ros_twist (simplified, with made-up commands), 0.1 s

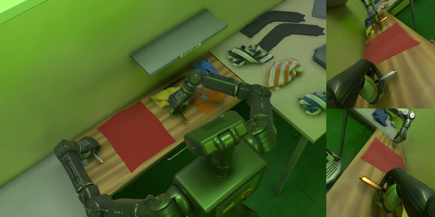R 490 -197 832, -1 0 -100, 18 98 0, 3, tips 17 33 107, 18 57 108, 6 45 63, -10 42 56, -22 42 51. L 561 248 832, 0 0 -100, -19 98 0, 2, tips 18 -34 106, 18 -57 108, 6 -45 62, -10 -43 56, -22 -42 51. Base. Camera -325 439 2433, 46 -31 -83, -62 -79 -5

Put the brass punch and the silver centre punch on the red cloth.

right_twist: {linear: {x: -0.005, y: 0.103, z: 0.002}, angular: {x: -0.01, y: 0.01, z: -0.42}}
right_gripper: {position: 0.000}
right_thumb: {thumb_x: 0.000, thumb_y: 0.000, thumb_z: 0.000}
right_index: {index_x: 0.000, index_y: 0.000, index_z: 0.000}
right_middle: {middle_x: 0.000, middle_y: 0.000, middle_z: 0.000}
right_ring: {ring_x: 0.000, ring_y: 0.000, ring_z: 0.000}
right_little: {little_x: 0.000, little_y: 0.000, little_z: 0.000}
left_twist: {linear: {x: -0.029, y: 0.007, z: 0.004}, angular: {x: -0.04, y: 0.02, z: 0.42}}
left_gripper: {position: 0.000}
left_thumb: {thumb_x: 0.000, thumb_y: 0.000, thumb_z: 0.000}
left_index: {index_x: 0.000, index_y: 0.000, index_z: 0.000}
left_middle: {middle_x: 0.000, middle_y: 0.000, middle_z: 0.000}
left_ring: {ring_x: 0.000, ring_y: 0.000, ring_z: 0.000}
left_little: {little_x: 0.000, little_y: 0.000, little_z: 0.000}
cmd_vel: {linear: {x: 0.000, y: 0.000}, angular: {z: 0.00}}
